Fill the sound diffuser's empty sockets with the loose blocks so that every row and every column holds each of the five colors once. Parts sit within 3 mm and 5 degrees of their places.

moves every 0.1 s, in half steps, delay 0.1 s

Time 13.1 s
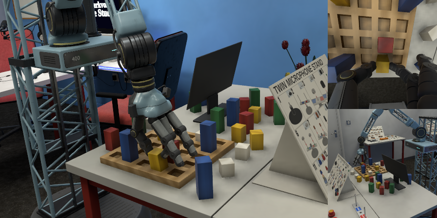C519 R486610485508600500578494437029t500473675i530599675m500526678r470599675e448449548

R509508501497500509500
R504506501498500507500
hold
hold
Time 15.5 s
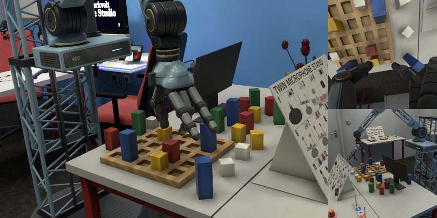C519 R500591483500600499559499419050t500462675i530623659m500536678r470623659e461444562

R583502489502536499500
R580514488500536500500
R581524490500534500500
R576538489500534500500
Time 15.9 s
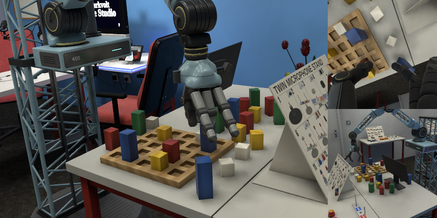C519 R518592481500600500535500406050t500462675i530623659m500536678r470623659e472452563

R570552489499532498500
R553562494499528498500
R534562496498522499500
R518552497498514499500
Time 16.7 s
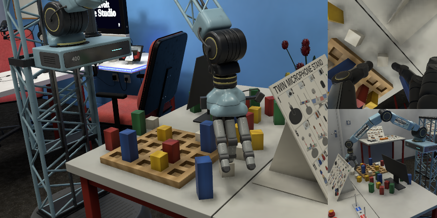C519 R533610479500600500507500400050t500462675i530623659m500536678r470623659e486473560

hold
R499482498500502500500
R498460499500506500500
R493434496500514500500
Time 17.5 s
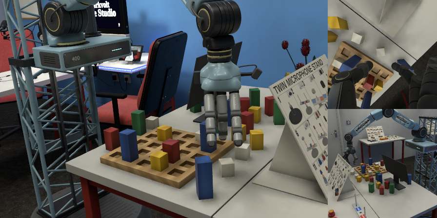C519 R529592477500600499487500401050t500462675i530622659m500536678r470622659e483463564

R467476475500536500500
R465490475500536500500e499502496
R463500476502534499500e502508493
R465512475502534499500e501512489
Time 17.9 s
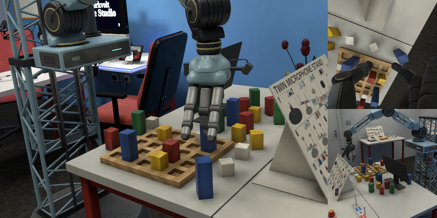C519 R522587471500600500461500408050t500462675i530622659m500536678r470622659e482461564

R463518474500536500500e500516485
R463528474499536502500e500522481
R465536475501536502500e504526484
R468544476500536500500e504530480
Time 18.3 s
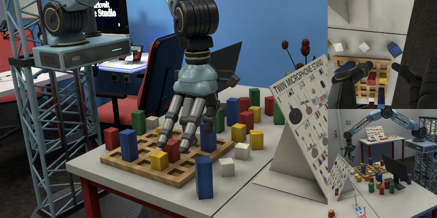C519 R515592466500600500438500422050t500462675i530622659m500536678r470622659e482465561

R468552478500534500500
R474556483498532501500
R481560487498528501500
R489550491499520498500
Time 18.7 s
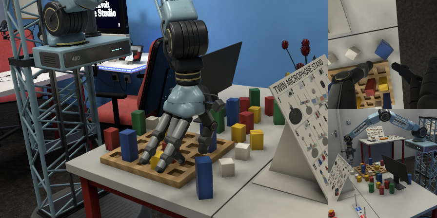C519 R508603461499600500420500440050t500462675i530622659m500536678r470622659e483472557

R493536496499512498500
R496516499498506501500
R501506502
hold
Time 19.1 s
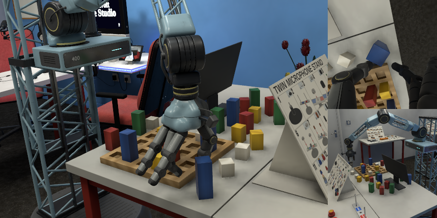C519 R507610460500600500415500447050t500462675i530622659m500536678r470622659e484477554

hold
hold
hold
R502482501500494500500
R505462503500486500500
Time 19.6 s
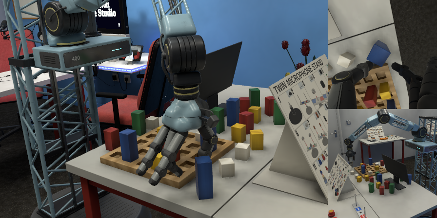C519 R507610460500600500415500447050t500462675i530622659m500536678r470622659e484477555

R511444509500478500500
R519438515500470500500
R527440519500466500500
R532448522502464499500
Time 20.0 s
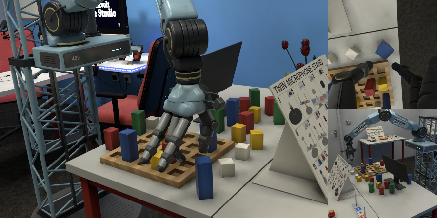C519 R510600462500600499425499434050t500462675i530622659m500536678r470622659e482470558

R534460523502464499500
R536468522500464500500
R537476526501464502500
R535482527501464502500
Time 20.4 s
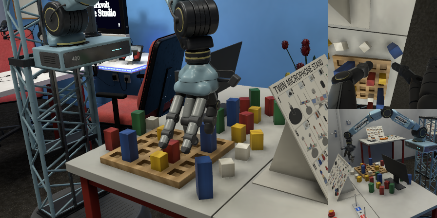C519 R517590467500600500445500416050t500462675i530622659m500536678r470622659e481463561

R535492525502464499500
R535498525502464499500
R534508523500464500500e511504509
R534522523500466500500
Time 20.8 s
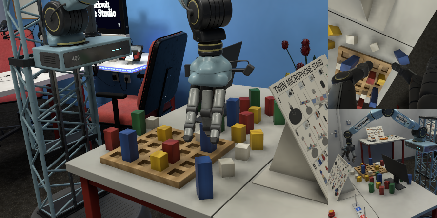C519 R524588473500600500470500405050t500462675i530622659m500536678r470622659e481462564

R532542522500466500500
R526558517500466500500
R519572513499472498500
R511574507499480498500
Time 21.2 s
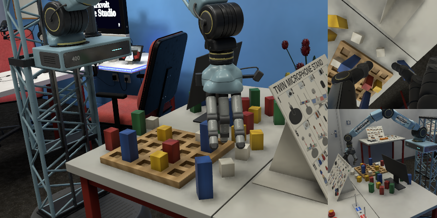C519 R531596477499600500496500400050t500462675i530622659m500536678r470622659e485466564

R503560503500488500500
R501540502
R499518502
hold
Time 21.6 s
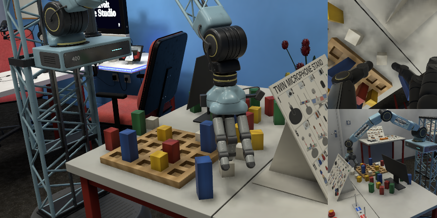C519 R533609478499600500506500400050t500462675i530622659m500536678r470622659e486473560

hold
hold
R500482500
R499460498500504500500
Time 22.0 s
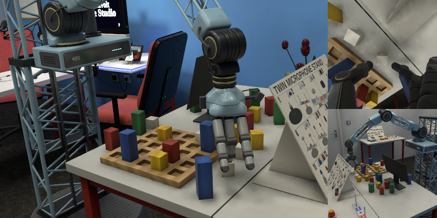C519 R533610478500600500506500400050t500462675i530622659m500536678r470622659e486473560

R494434495500512500500
R488420493500522500500
R479426487500530500500
R473442481502534499500
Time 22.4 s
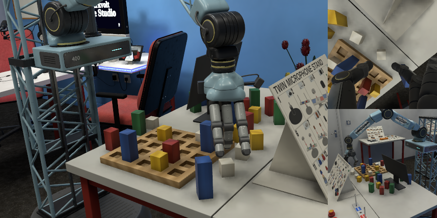C519 R531597477500600500497500400050t500462675i530622659m500536678r470622659e484466563

R470462476502536499500
R465478475500536500500
R466492477500536500500
R465502475501536502500
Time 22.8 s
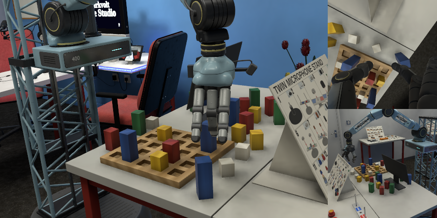C519 R525588473500600500471500404050t500462675i530622659m500536678r470622659e481461564

R463512474501536502500
R463518474500536500500
R463526476500536500500
R465532475500536500500
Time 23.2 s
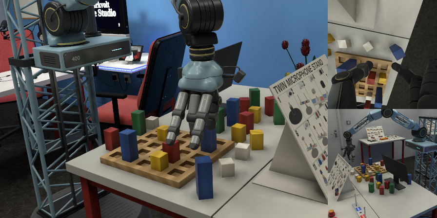C519 R517590467500600500446500416050t500462675i530622659m500536678r470622659e481464561

R468542476500536500500e508530485
R468550478500534500500
R473556481498532501500
R479558486498528501500
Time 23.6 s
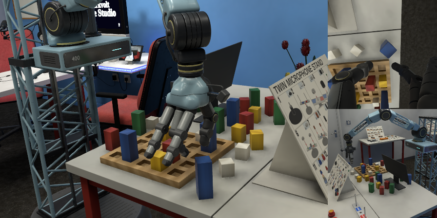C519 R510599462500600501425500433050t500462675i530622659m500536678r470622659e482470557

R487550491499520498500
R495536497499512498500
R498518499498506501500
hold
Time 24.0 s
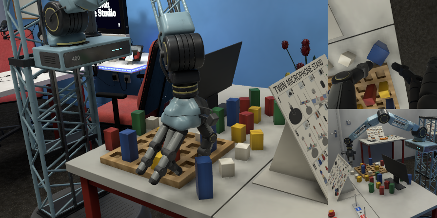C519 R507609460501600501416501446050t500462675i530622659m500536678r470622659e483477554

hold
hold
hold
hold
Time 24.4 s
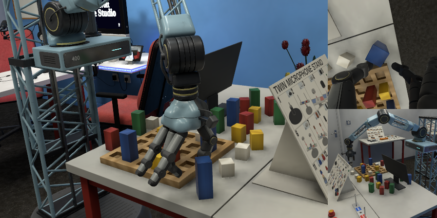C519 R507610460500600500415500447050t500462675i530622659m500536678r470622659e484477554

R502482501500494500500
R506462505500488500500
R511444509500478500500
R519438515500470500500
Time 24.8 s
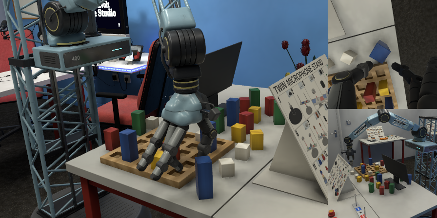C519 R508605461500600500419500442050t500462675i530622659m500536678r470622659e483474555

R529442518500466500500
R532450524502464499500
R535460525502464501500
R535466525500464500500
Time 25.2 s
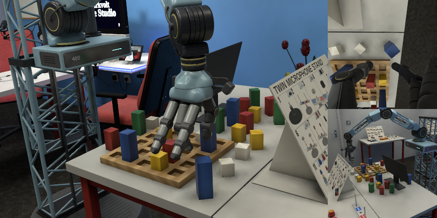C519 R514593465500600500437500423050t500462675i530622659m500536678r470622659e481466559

R537476526500464500500
R537482524500464500500
R535492525500464500500
R535498527500464500500
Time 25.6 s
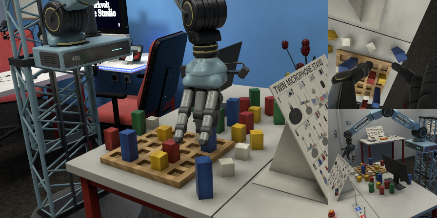C519 R522588470500600500460500408050t500462675i530622659m500536678r470622659e481462563

R535508525502464499500
R534522523502464499500e514514504
R532542522500464500500e517522501
R530558522500466500500
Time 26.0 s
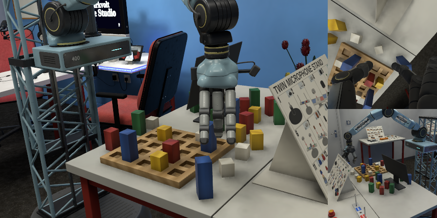C519 R529591476500600500486500401050t500462675i530622659m500536678r470622659e483463564

R519570513500472500500
R508574506500480500500
R503562503500490500500
R501540502
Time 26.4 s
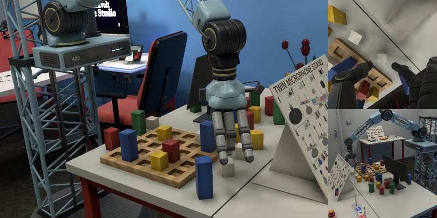C519 R533606478499600501506501400050t500462675i530622659m500536678r470622659e486470562

R500518500
hold
hold
hold
R501518502499502498500
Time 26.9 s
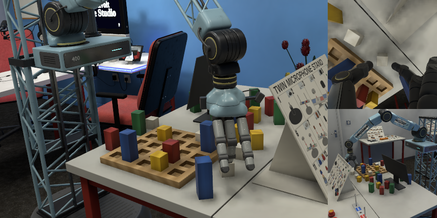C519 R533610478500600500506501400050t500462675i530622659m500536678r470622659e487473560

R501534502t500501500i500502498m500498500r500502498
R499538502498502501500t500504500m500495500
R500528500
R500518500t500504500m500495500
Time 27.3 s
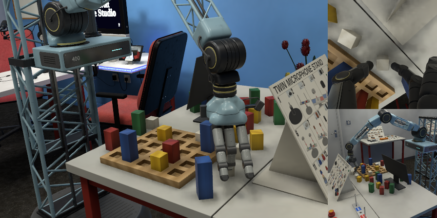C519 R533616479500600500504500400046t500464675i530622660m500533678r470622660e488476559

R499510498t500504500m500495500
Rt500504500m500495500
R500500500t500504500m500495500
Rt500504500m500495500
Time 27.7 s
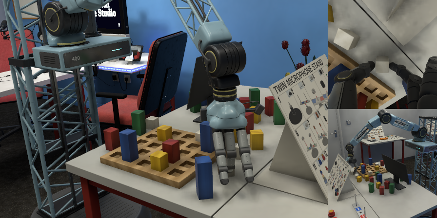C519 R533618479500600500504500400036t500468675i530621660m500527678r470621660e488478559

R500496500t500504500m500495500
R498480501t500503499m500493498
R498458501t500512496i500499500m500480492r500499500
R498428501500502500500t500520493i500496503m500469486r500496503
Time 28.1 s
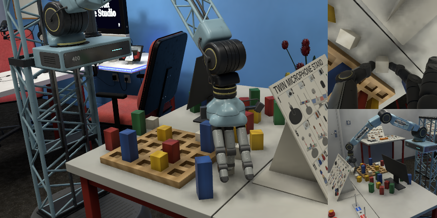C519 R533616479500600499504499400032t500470676i530621660m500525678r470621660e488477559

R496406501499506498500t500522492i500493506m500467485r500493506
R484402501499516498500t500522492i500494504r500494504
R466412498497526497500i500496503r500496503
R449442497495532497500i500496503r500496503
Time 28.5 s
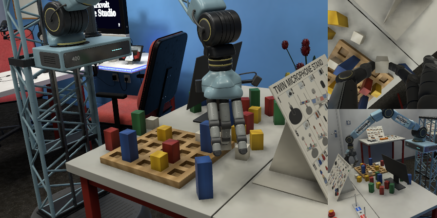C519 R530597479502600498496498400029t500471675i530612668m500524677r470612668e484465564

R436470497495536497500i500494504r500494504
R430500496494538495500i500497502r500497502
R427520495494538495500
R427538495493536498500i500499500r500499500
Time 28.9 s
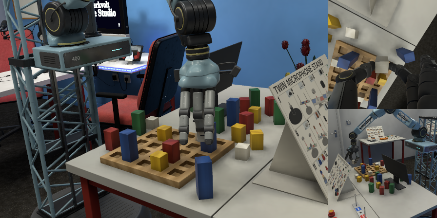C519 R517592478504600493469495405029t500471675i530607671m500524677r470607671e479454568

R432550496494536500500
R443560497494534500500i500497501r500497501
R453560496494530500500i500495503r500495503e517524495
R468550497494522500500i500494503r500494503e518524497
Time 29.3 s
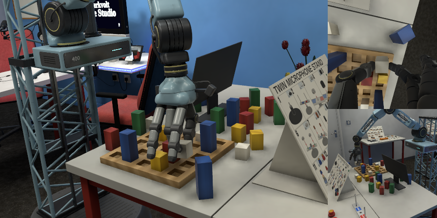C519 R503603476503599488445491417029t500471675i530605672m500524677r470605672e479455567

R485538500496514499500i500494503m500467486r500494503e516520497
R496518499498508501500e508510500
Ri500496502r500496502e504504501
hold
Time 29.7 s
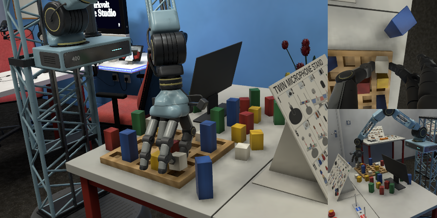C519 R500610476501599485437489423029t500471675i530599675m500524677r470599675e481459566

hold
R494506500
R487514500498500501500
R489514499
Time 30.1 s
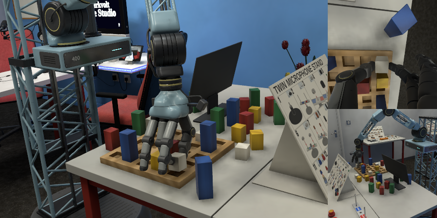C519 R499611476501599485437489423029t500471675i530596676m500524677r470596676e482459566

R496510499
R501506502
R499504504
R500502508
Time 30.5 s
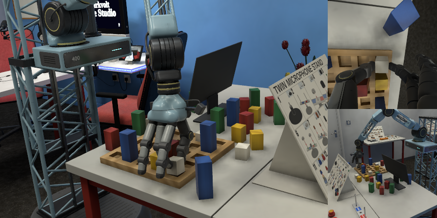C519 R498613476501599485437489423029t500471675i530596676m500524677r470596676e482460565

R499502511502500499500
R501504504507500502500
R501508498513500502500
R502510493515500502500
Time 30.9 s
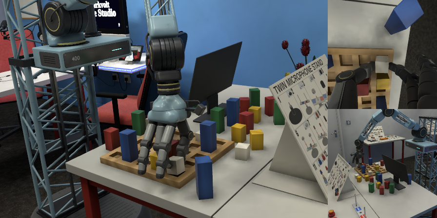C519 R498613477500599487437490423029t500472675i530596676m500524677r470596676e482461565

R500512492517500501500
R500512492513500502500
R500510494509500501500
R499506498
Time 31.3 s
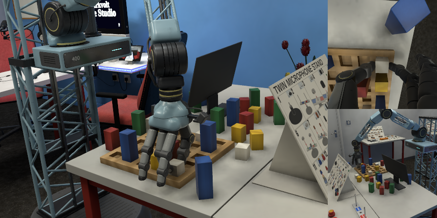C519 R498616476499600498437497422029t500472675i530596676m500524677r470596676e481466560

R499500498502500499500
hold
R500500500
Rt500516495i500499500m500474490r500499500
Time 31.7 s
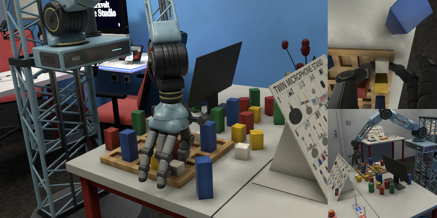C519 R498616475499600499437499422029t500471675i530596676m500524677r470596676e481467558

Rt500506499m500491498
Rt500499500i500501500m500500501r500501500
Ri500501500m500501500r500501500
Rt500499499
Rm500500499
Rt500498500m500502500
Rt500496500m500504499
Rt500496500
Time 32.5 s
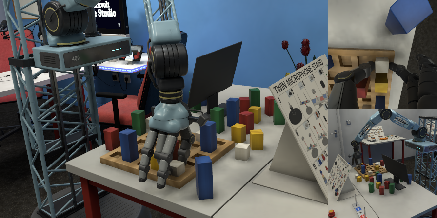C519 R498616475499600499437499422036t500468675i530596676m500527678r470596676e481467558

Rt500497500i500505497m500503500r500505497
R500496500i500515491m500503501r500515491
R500482500t500500501i500517490r500517490
R499462504t500498501i500516490m500504500r500516490
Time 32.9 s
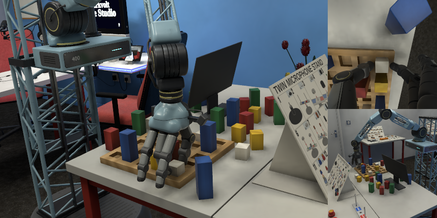C519 R498616475499600499437499422043t500465675i530605671m500531678r470605671e481467559

R500440521500496500500t500497501i500515489m500504500r500515489
R503428543500494500500i500511491r500511491
R507430565500490500500i500508493r500508493
R510440581502488501500
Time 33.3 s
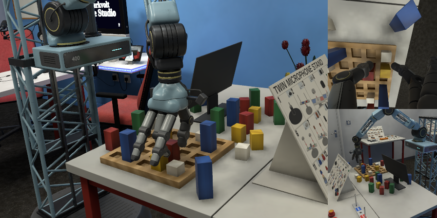C519 R498603482500600499439499421048t500463676i530622660m500535678r470622660e479458565

R517452589502486501500
R522460592500484500500
R531466593500482500500
R541472592502480501500
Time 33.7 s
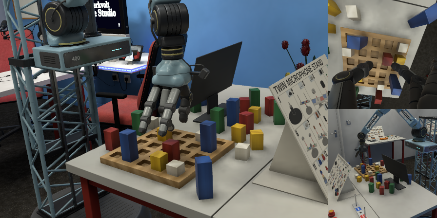C519 R502593501500600498449498414049t500463676i530624657m500535678r470624657e476443579

R554480586502478501500e512476559
R566486578502478501500
R580492563502476501500
R590500548502476499500
